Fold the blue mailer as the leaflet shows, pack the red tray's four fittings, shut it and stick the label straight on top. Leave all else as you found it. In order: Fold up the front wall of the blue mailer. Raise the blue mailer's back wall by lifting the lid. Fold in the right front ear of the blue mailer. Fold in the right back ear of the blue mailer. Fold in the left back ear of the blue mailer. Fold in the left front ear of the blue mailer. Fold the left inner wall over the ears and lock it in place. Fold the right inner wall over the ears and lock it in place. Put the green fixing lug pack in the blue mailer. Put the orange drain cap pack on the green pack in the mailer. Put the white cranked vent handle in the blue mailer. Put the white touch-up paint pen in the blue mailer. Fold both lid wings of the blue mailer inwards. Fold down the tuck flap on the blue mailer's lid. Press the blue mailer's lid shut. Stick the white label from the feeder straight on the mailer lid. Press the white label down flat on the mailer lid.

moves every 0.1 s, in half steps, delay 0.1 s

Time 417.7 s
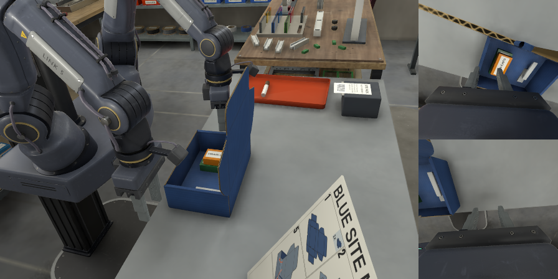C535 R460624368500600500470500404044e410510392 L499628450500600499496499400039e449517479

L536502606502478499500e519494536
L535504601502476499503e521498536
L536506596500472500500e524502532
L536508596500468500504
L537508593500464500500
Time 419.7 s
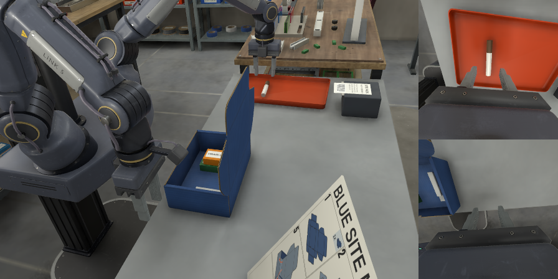C535 R460624369500600500470500404044e410510392 L541639549500600500595500469052e485538513

L498496501
L497498499
hold
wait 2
L498498497
hold
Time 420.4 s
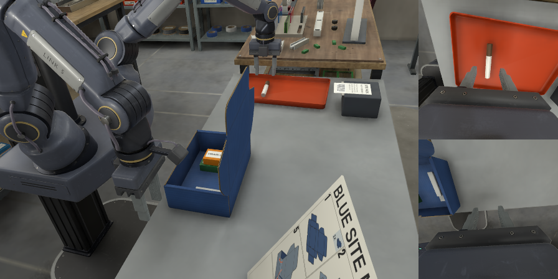C535 R460624369500600500470500404044e410510392 L541639549500600500595500469052e486538513

hold
hold
L499522498500498500495
L499542498
L500550500
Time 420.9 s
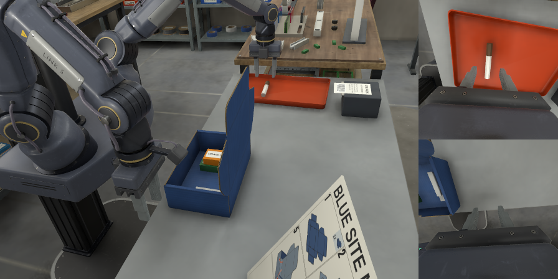C535 R460624369500600500470500404044e410510392 L541644548500600500595500470048e487540513

L500544500500500500495
L499542498
L499540498502500499495
L497526499
L498510501500500500495
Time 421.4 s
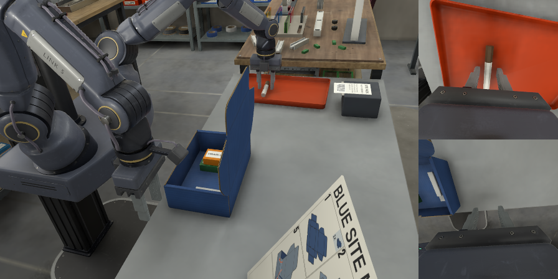C535 R460624369500600500470500404044e410510392 L541655548500600501595500470038e491546514

L498500501
L498498501499500498495
hold
L499498498500500500495
hold
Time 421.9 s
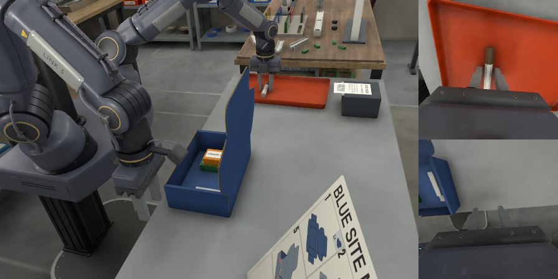C535 R460624369500600500470500404044e410510392 L541655548500600500595500470023e491546514

L499498498500500500495
hold
L498498501500500500495
hold
L498498501500500500495
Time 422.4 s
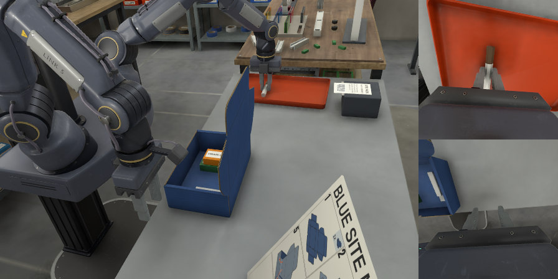C535 R460624369500600500470500404044e410510392 L541655548500600500595500470015e491547514

L496468498
L495428492500504500500
L485424469500514500500
L472450439500524500500
L465470420500534500500
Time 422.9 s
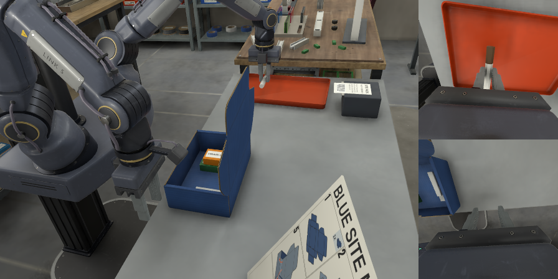C535 R460624369500600499470499404044e410510392 L538642542500600500592500461015e484536510

L460478414500538500500
L459482412500538500500
L459482412500538500500
L459482412500538500500e462470463
L461482411500538500500
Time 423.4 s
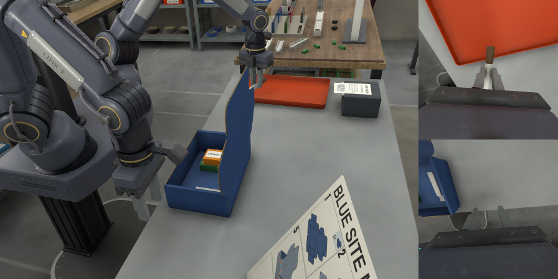C535 R460624369500600500470500404044e410510392 L528637518501600500572500431015e473525501

L459484412501538502500
L459484412498538501500
L459482412498538501500
L461482415500536500500
L460482409500538500500
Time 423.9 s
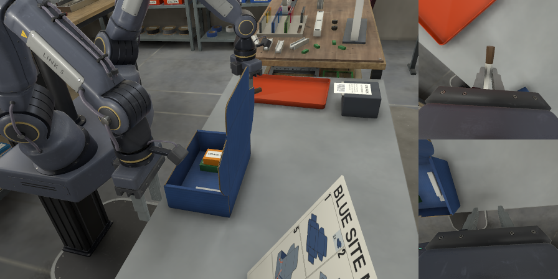C535 R460624369500600500470500404044e410510392 L518633497500600500547500412015e464519496

L459482412500538500500
L459484412500538500500
L460484409500536500500
L461488408498532501500
L461490404498530501500
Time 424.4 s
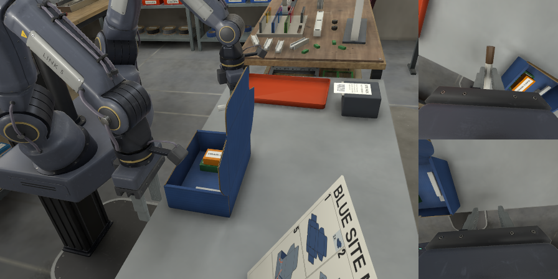C535 R460624368500600500470500404044e410510392 L507629470500600500511500401015e453515488

L462492401500528500500
L462494398500526500500e479510449
L464496397500524500500
L464496397498522501500
L464496397498524501500
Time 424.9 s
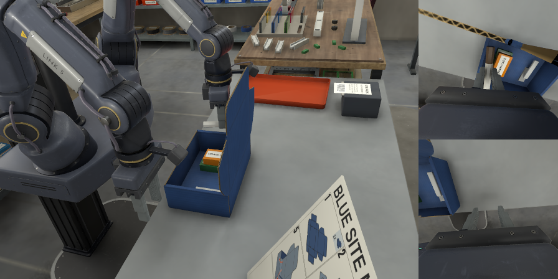C535 R460624368500600500470500404044e410510392 L497628444500600501489501401015e448517478

L463496400500524500500
L465508410499522498500
L472524428497518499500
L483550456498510501500
L495574484
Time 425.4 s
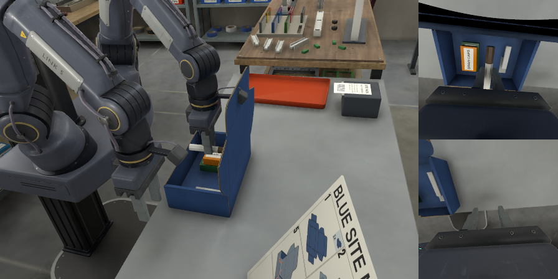C535 R460624368500600500470500404044e410510392 L489633420500600500470500405015e446525463

L500586500
L499588503
L499574503
L499552503
L499528503
